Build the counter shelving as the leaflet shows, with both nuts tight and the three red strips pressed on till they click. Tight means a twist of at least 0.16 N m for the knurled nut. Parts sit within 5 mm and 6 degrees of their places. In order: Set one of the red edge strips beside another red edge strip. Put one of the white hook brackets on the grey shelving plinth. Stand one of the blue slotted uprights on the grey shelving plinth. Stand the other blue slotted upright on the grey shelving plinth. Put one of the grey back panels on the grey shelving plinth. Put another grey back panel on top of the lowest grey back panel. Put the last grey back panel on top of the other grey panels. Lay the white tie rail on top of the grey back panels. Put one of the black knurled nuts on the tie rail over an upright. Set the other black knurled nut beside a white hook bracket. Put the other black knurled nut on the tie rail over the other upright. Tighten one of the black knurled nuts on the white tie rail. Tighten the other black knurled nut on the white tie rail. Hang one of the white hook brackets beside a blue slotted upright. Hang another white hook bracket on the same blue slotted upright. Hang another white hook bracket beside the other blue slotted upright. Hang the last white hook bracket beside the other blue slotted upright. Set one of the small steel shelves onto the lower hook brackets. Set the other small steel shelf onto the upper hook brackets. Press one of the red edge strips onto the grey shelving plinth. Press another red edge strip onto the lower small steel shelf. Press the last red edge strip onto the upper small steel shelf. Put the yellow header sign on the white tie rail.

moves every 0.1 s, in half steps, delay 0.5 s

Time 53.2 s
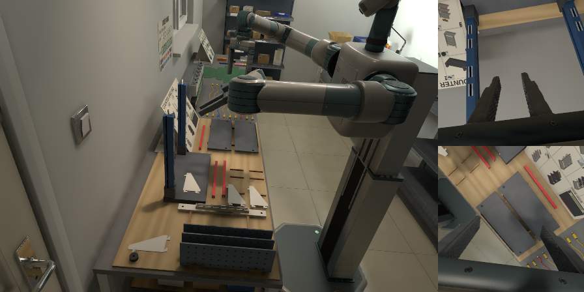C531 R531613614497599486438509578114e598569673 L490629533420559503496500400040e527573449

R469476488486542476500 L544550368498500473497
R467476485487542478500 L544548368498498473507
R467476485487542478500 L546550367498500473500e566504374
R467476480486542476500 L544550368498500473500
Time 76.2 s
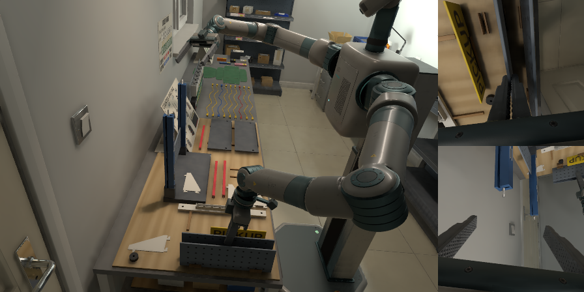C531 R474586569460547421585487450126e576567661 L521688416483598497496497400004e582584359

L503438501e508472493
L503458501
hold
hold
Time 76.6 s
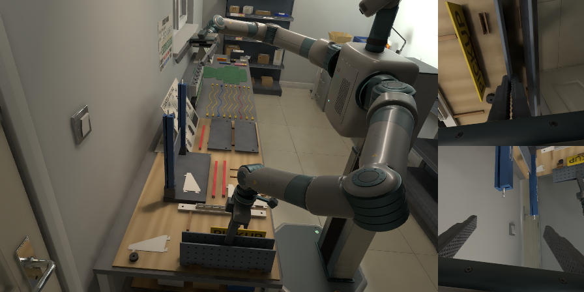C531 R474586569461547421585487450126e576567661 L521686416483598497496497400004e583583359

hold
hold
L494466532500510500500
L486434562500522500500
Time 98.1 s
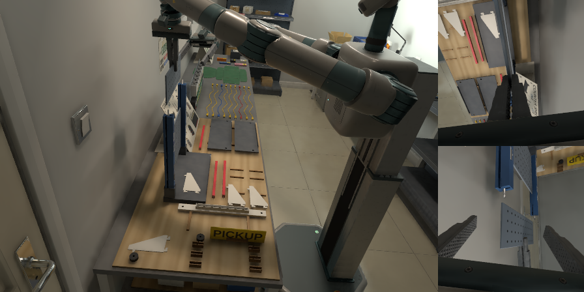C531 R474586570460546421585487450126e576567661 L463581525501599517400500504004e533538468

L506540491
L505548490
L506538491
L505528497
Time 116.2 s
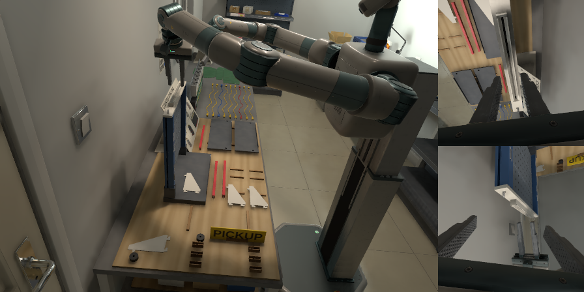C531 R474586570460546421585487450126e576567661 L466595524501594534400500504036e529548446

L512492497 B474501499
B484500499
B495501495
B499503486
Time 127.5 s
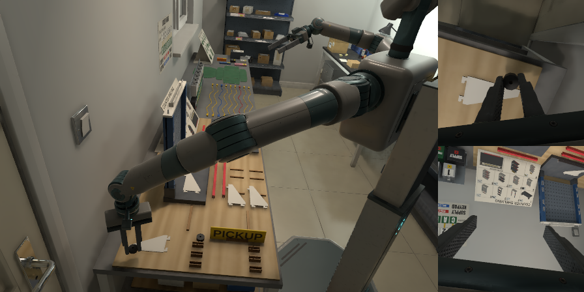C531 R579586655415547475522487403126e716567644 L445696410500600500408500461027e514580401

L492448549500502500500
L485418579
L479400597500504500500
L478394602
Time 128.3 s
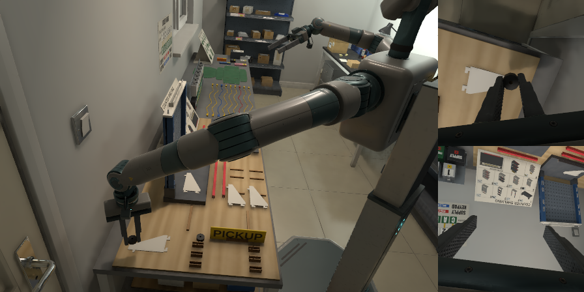C531 R579586655415547475522487403126e716567644 L443689416500600500407500462027e515578400

L480394603e470472558
L482394605
L485396607
L492400610500496500500
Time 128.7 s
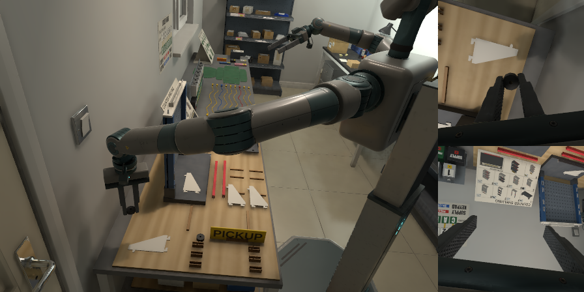C531 R579586655415547475522487403126e716567644 L439672433500600500407500464027e513575402

L499406615500490500500
L509412619500484500500
L516414623500480500500
L521418623500478500500e476458580
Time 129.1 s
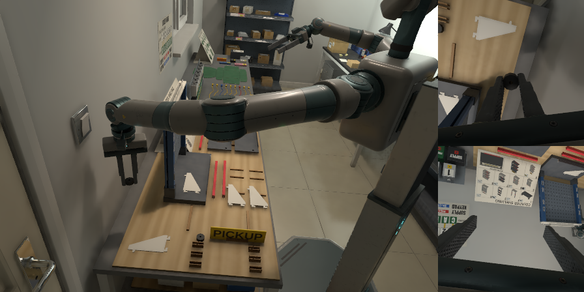C531 R579586655415547475522487403126e716567644 L435655449500600500406500466027e509570409

L522418625500476500500
L522420625500476500500
L522420625500476500500
L522420625500476500500
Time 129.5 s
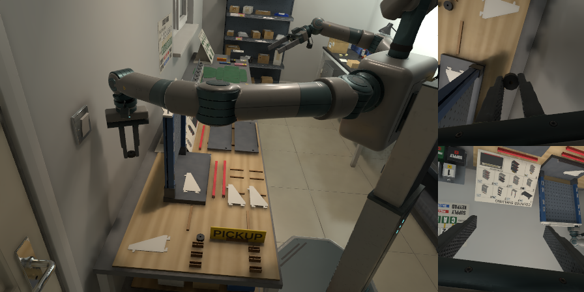C531 R579586655415547475522487403126e716567644 L434640468500600500408500461027e505565420

L522420625500476500500
L523420624500476500500
L523420624500478500500e500456617
L523420624501478502500e505454621
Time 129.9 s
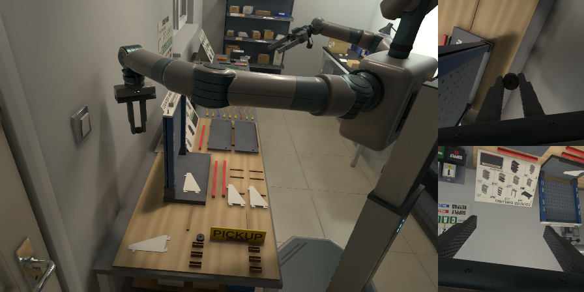C531 R579586655415547475522487403126e716567644 L437627488500600500414500450027e501559432

L521418623501476502500
L521420623501476502500
L521420623501476502500
L528426623500476500500
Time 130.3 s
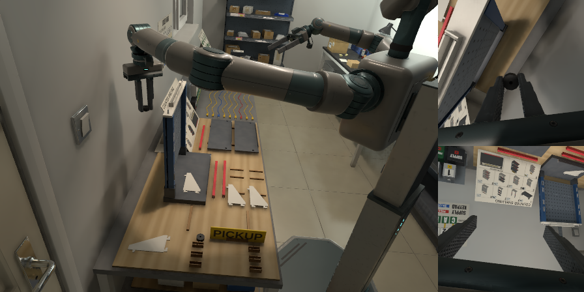C531 R579586655415547475522487403126e716567644 L439616506500600500420500440027e499553447

L541438625500476500500
L561464617500476500500e535480612
L585498603501476502500
L601528586501476502500
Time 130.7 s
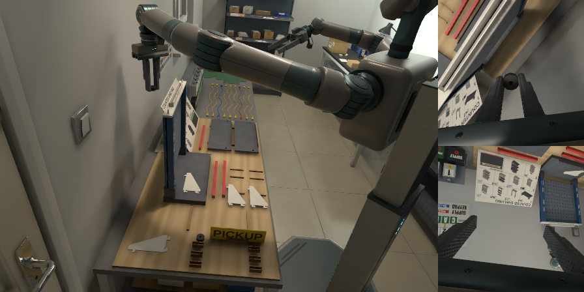C531 R579586655415547475522487403126e716567644 L442602529500600500430500429027e500545466

L611548571502478499500
L595548552502482499500
L564532532
hold
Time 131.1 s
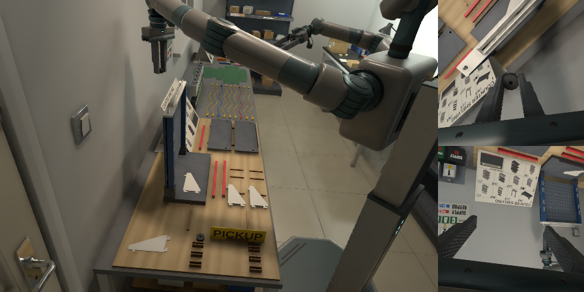C531 R579586655415547475522487403126e716567644 L448591549501600500440500420027e506541488

L511504503
hold
hold
hold
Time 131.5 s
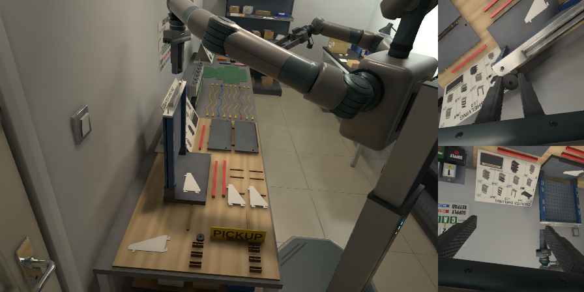C531 R580586655415546475522487403126e717567644 L462596562499600500450499413027e506541488

hold
L501498495
L500498493
hold
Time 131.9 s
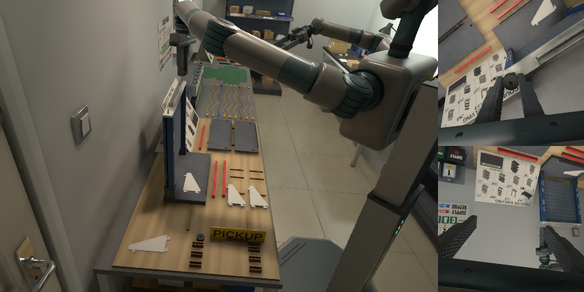C531 R579586655415547475522487403126e717567644 L468599565500600500453500412027e505542488

hold
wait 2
L500510496e502502508
L497522495
L496526493
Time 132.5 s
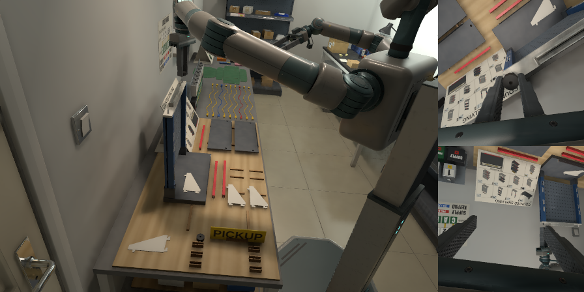C531 R580586655415547475522487403126e717567644 L468599565500600500453500412027e505542488

L499524494
L500520496
L502516496
L502510496
hold
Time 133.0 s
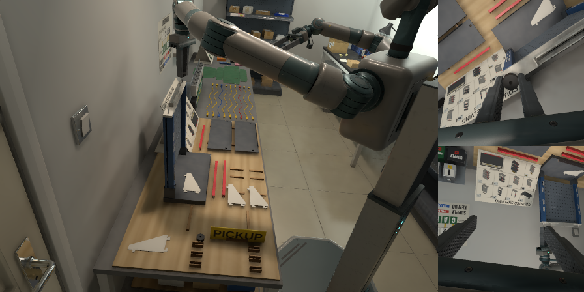C531 R580586655415547475522487403126e717567644 L467600564500600500453500412027e505542487

hold
hold
hold
hold
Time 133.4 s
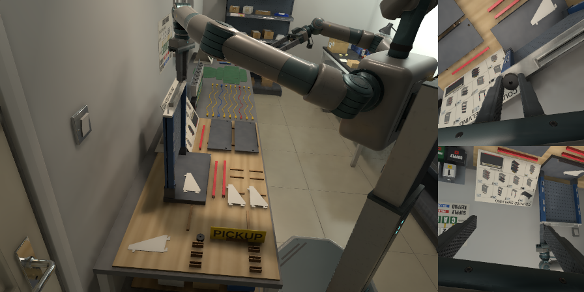C531 R579586655415547475522487403126e717567644 L467604564500600500453500412027e504543487

hold
hold
hold
L502496496500500500515
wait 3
L502476499
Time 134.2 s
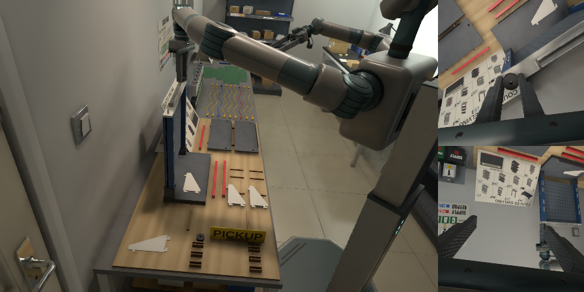C531 R579586655415547475522487403126e717567644 L467605564500600500453500412027e504544486

L502438499
L502420499
L502438496
hold
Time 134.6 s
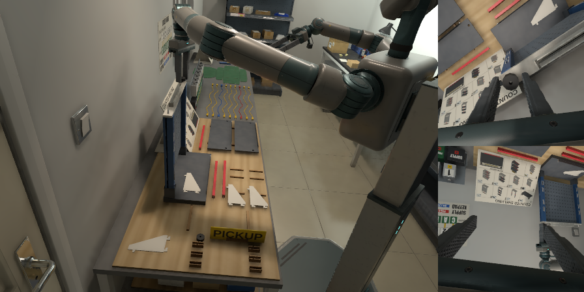C531 R579586655415547475522487403126e717567644 L467605564500600500453500412042e504544486

hold
hold
hold
hold
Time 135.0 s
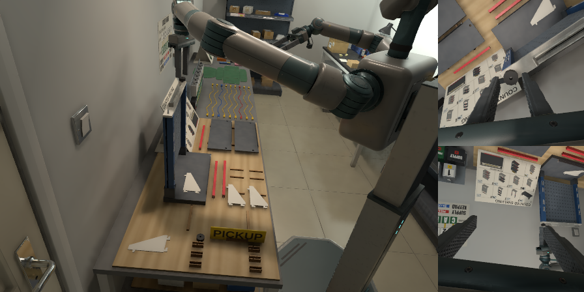C531 R579586655415547475522487403126e717567644 L467598564500600500453500412042e505541487

hold
L532486464500500500504e494486459
L561476430e487478412
L584468400e483474375
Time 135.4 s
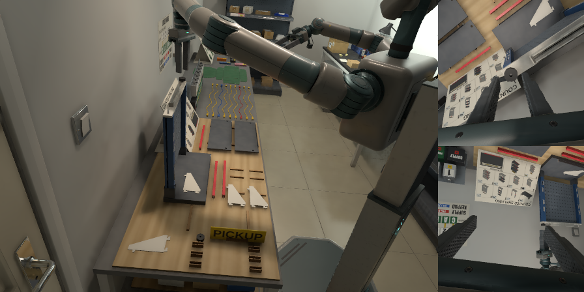C531 R579586655415546475522487403126e717567644 L467595564500600500453500412042e506540488

L592468386e486484368
L591482380499504498500e490496371
L581500379499508498500e492510374
L563534380498514497500e492530379
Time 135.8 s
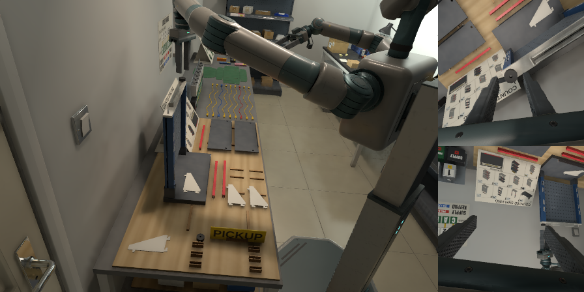C531 R579586655415546475522487403126e717567644 L468594563500600500453500412046e506539487

L543562383498520497500e494544382
L526584384498526497500
L516594387499530498500
L513598390499530498500
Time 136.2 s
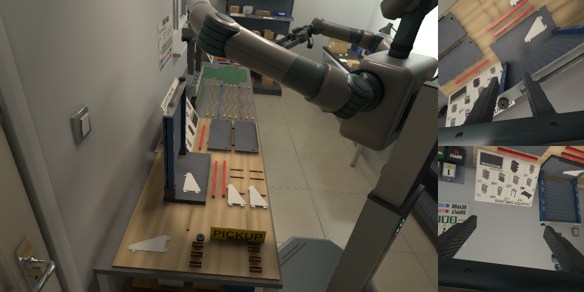C531 R580586655415546475522487403126e717567644 L481590547499600500452500412046e503535465

L512600392499530498500
L512602392499530498500
L513600394499530498500
L513600394500530500500
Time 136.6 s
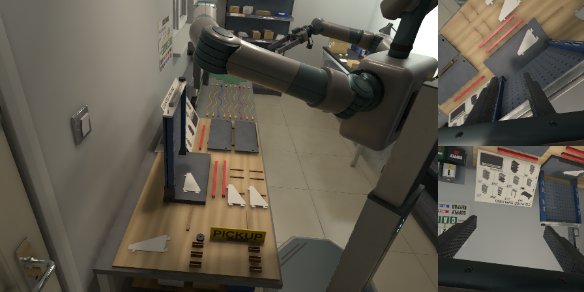C531 R579586655415546474522487403126e716567644 L490600526499600500442499418046e502541444

L512600392500530500500
L512600392500530500500
L512600392500530500500
L511600395500528500500
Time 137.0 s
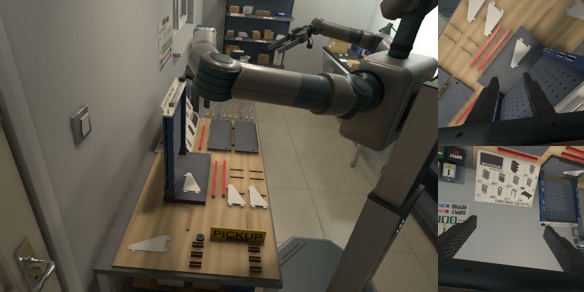C531 R579586655415547475522487403126e716567644 L492616509500600500429500430046e504553427

L511600395500528500500
L511600395500530500500
L511600395500530500500
L512600392500530500500
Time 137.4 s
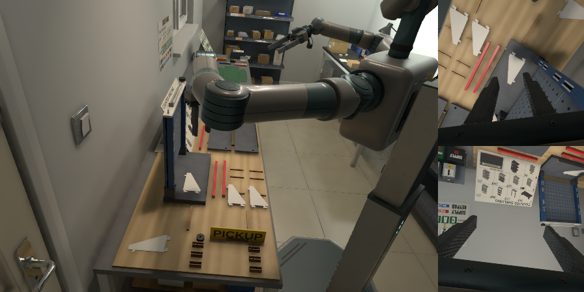C531 R579586655415547475522487403126e716567644 L493633492500600500418500443046e509563410

L512600392498530501500e563532434
L512598392498530501500
L511598395500530500500
L511600395500530500500
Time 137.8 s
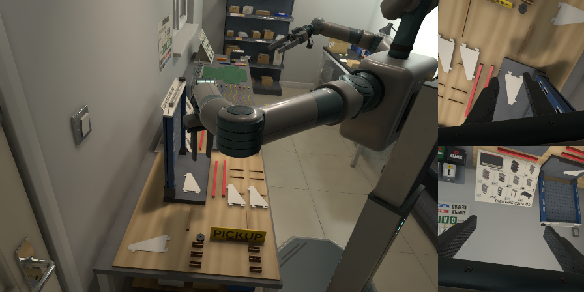C531 R579586655415547475522487403126e716567644 L495649475500600500410500457046e518572395

L511600395500528500500
L513600394501528502500
L512594399499528503500e529490475
L509566427e517486485
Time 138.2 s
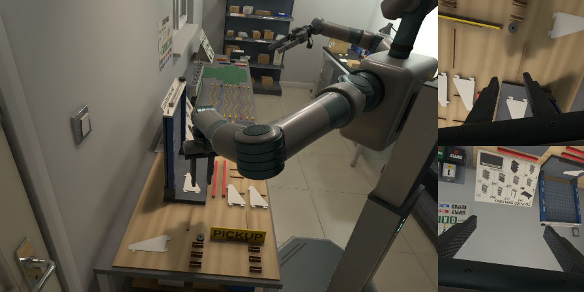C531 R579586655415547475522487403126e716567644 L496666458500600500404500473046e528577383

L505534457498512501500e502484496
L502510485
hold
hold
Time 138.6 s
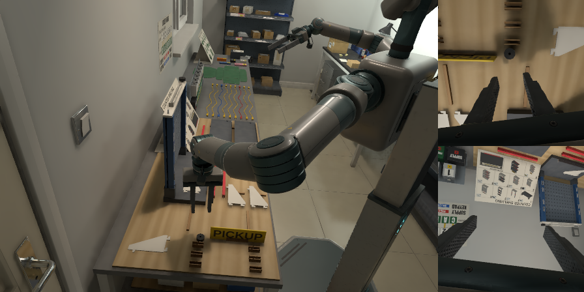C531 R579586655415547475522487403126e716567644 L498683441501600500401501489046e537579376

hold
hold
hold
L502498503
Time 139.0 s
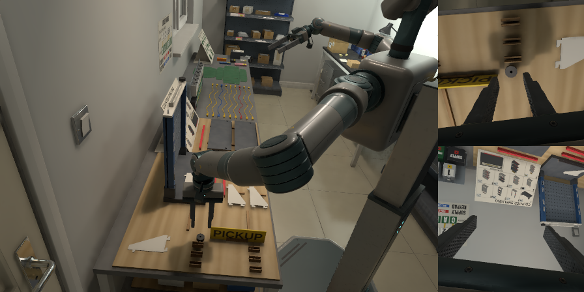C531 R579586655415547475522487403126e716567644 L499689433500600500400500496046e539577374

hold
hold
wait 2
L502526499500500500490e479492515
L500556500500500500487e455484534
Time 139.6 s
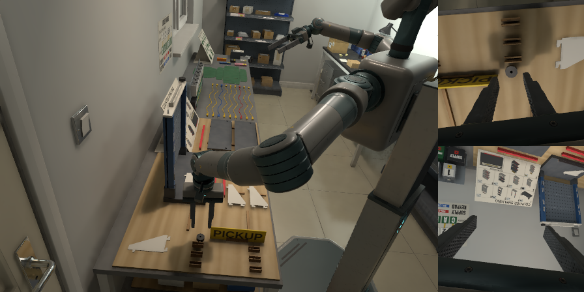C531 R579586655415547475522487403126e716567644 L499689434500600499400500496046e539577374

L500578500e439486551
L500582500e437492554
L502570499e449500547
L503552498e463504536
L503530498501500502500
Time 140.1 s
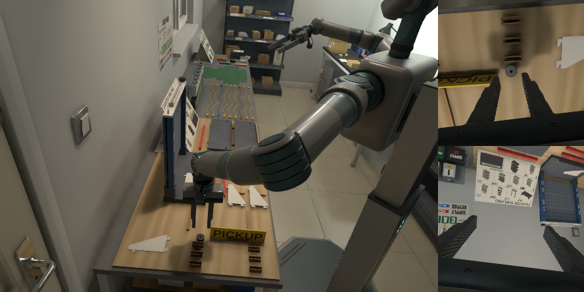C531 R579586655415547475522487403126e716567644 L499691434500600500400500496033e538576374

hold
hold
L502500499500500500467
hold
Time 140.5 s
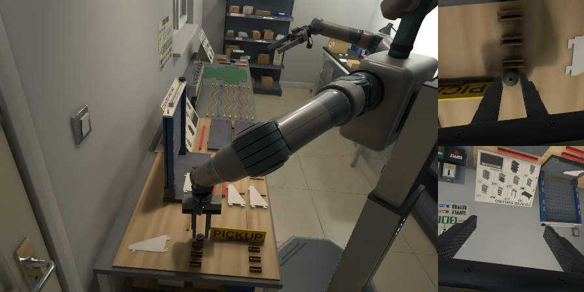C531 R579586655415547475522487403126e716567644 L498704434500600499400500496033e529575383

hold
hold
L502494499
L502474499
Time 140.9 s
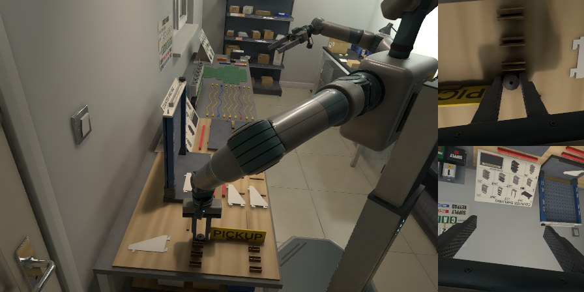C531 R579586655415547475522487403126e716567644 L499707434500600500400500496033e527575385

L500450500
L501430502
L503426501
L503446501
L502470499
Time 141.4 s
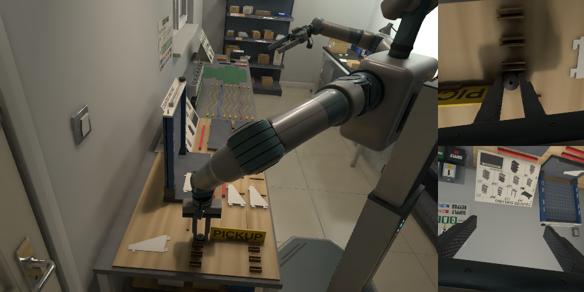C531 R579586655415547475522487403126e716567644 L499707434500600500400500496028e526576385

hold
hold
L502498499
hold
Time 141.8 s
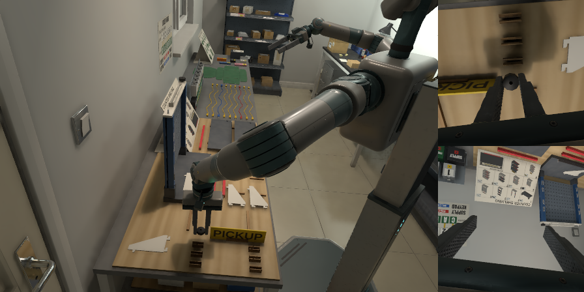C531 R579586655415547475522487403126e716567644 L499697434500600500400500496028e531573380

L497490523
L490476565
L491470606
L509474630
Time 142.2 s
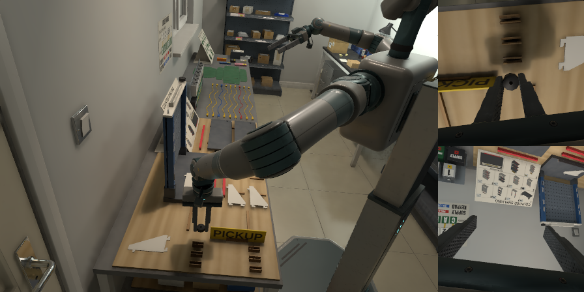C531 R579586655415547475522487403126e716567644 L498695434500600500400500496028e533572379

L532486635
L556496635
L570502628
L577506627
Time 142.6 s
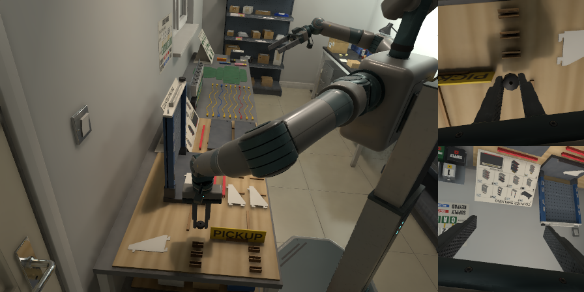C531 R579586655415547475522487403126e716567644 L498693439500600500400500496028e532573380

L578508626e433528606
L578510626
L577510624
L577508624
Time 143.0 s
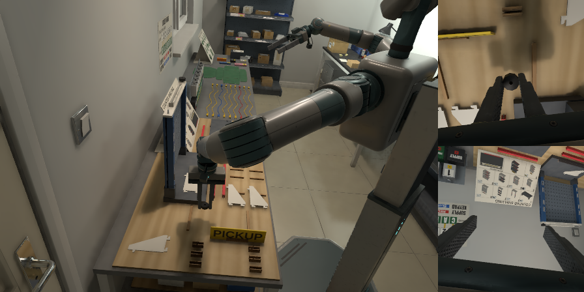C531 R579586655415547475522487403126e716567644 L502691461500600499400500496028e522576391

L577508624
L578508626e457536645
L580510625
L578512626
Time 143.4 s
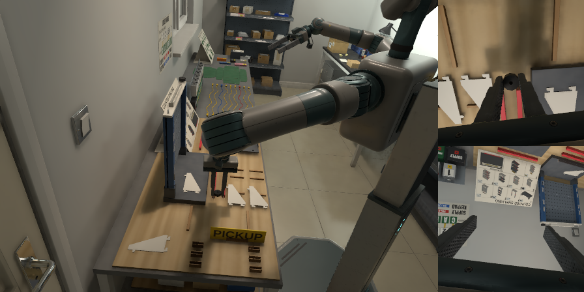C531 R579586655415547475522487403126e716567644 L514692481500600499400500496028e511581406

L570528612
L557550590
L539564556
L520562530
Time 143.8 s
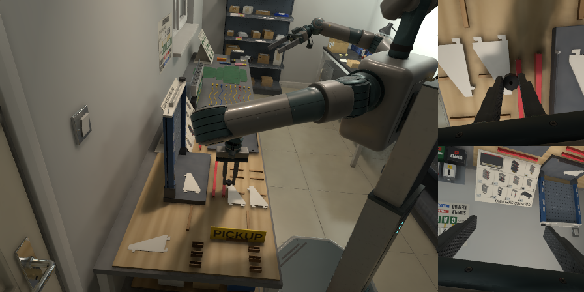C531 R579586655415547475522487403126e716567644 L527694502500600499400500496028e503587428

L508546509
hold
hold
hold
